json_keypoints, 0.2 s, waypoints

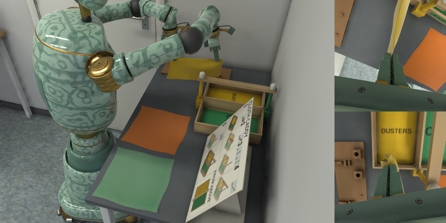R 630 -135 228, 23 -13 -97, -48 -88 0, 2. L 454 -41 229, 11 -6 -99, -48 -88 0, 3. Base. Camera -106 -1124 971, 33 67 -66, 90 -44 0
{"right": {"points": [603.0, -119.9, 344.3, 635.3, -125.3, 228.3, 624.7, -144.8, 228.4]}, "left": {"points": [440.6, -33.6, 347.8, 448.7, -51.2, 228.9, 459.6, -31.3, 228.8]}, "base": [0.0, 0.0, 0.000]}

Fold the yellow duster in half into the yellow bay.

{"right": {"points": [603.2, -120.2, 344.0, 636.2, -124.3, 228.0, 624.2, -146.4, 228.1]}, "left": {"points": [440.8, -33.9, 347.6, 448.4, -52.6, 228.7, 460.4, -30.6, 228.6]}, "base": [19.6, -6.2, 0.003]}
